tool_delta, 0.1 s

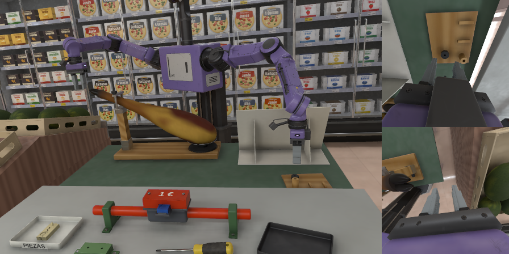R -604 210 1588, 0 100 -1, -98 0 18, 33. L 362 482 1065, 0 100 0, -31 0 -95, 41. Base. Camera 1383, -3 29 96, 100 9 0

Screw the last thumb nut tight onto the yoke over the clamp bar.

R500500500 L499501521
